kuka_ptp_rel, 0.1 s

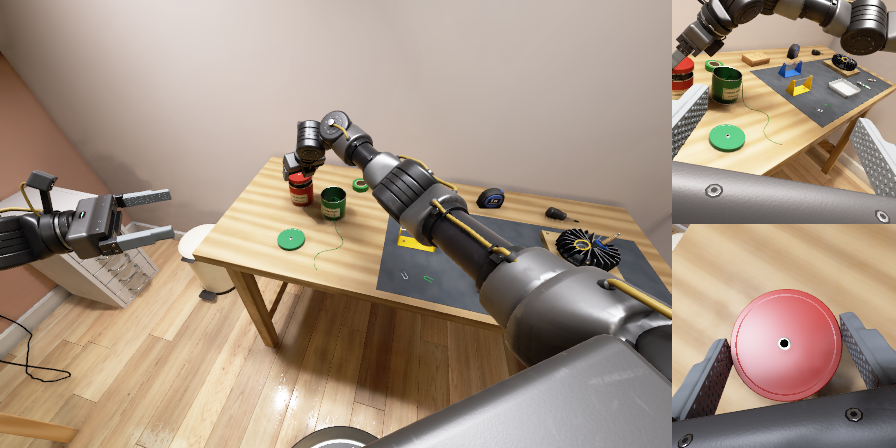R joints 73 5 -38 35 -49 -50 -115, 831 -152 933, 59 8 -81, 15 -99 1, 83. L joints 47 37 -19 98 -67 24 -121, 560 151 1090, 13 -98 -12, -99 -14 5, 110. Torso joints 715. Camera 127 -27 1413, 66 -23 -71, -33 -94 0

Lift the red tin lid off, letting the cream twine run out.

R: PTP_REL {A1 0.52, A2 0.03, A3 0.32, A4 -0.11, A5 -0.68, A6 -0.27, A7 0.25}
R: GRIP(72.8)
